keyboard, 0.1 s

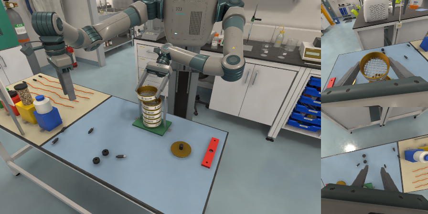R -356 382 629, 0 100 0, -67 0 74, 48. L -58 463 785, -41 56 -72, -87 1 50, 104. Base. Camera 712, 1 57 82, 100 -2 0

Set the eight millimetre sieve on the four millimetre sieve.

L> d4 f7 w7 x10
